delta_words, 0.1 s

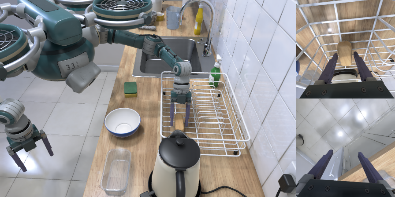R -376 648 430, 0 100 0, 74 0 67, 80. L 129 693 640, -2 91 -42, 100 0 -5, 50. Camera 742, 0 66 76, 100 0 0

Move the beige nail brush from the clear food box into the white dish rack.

L up 3
